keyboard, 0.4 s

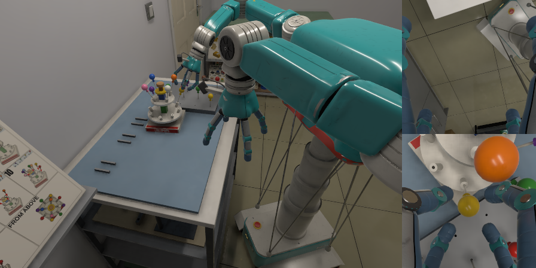R -96 460 881, -47 85 -24, -8 22 97, 45, tips 0 -29 123, 29 0 123, 0 29 123, -29 0 123. L 70 349 406, 0 100 0, -24 0 97, 126, tips 0 73 123, 73 0 123, 0 -73 123, -73 0 123. Base. Camera 1473, -3 64 76, 100 4 0

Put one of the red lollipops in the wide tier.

R> r7 w32 i1 e10 l7
